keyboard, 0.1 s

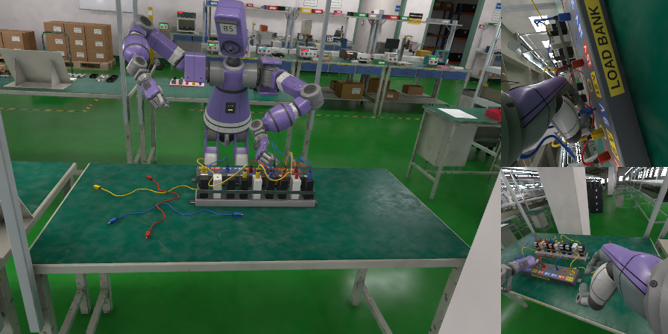R -315 425 1528, 62 77 12, 15 3 -99, 9, tips 17 30 107, 18 64 108, 6 44 74, -10 40 66. L 153 624 1415, 75 46 -48, 56 -5 83, 2, tips 18 -34 106, 18 -57 108, 7 -45 63, -11 -44 55. Base. Camera 692, 3 40 91, 100 -7 0

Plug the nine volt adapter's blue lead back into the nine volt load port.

R> x1 L> f1 x2
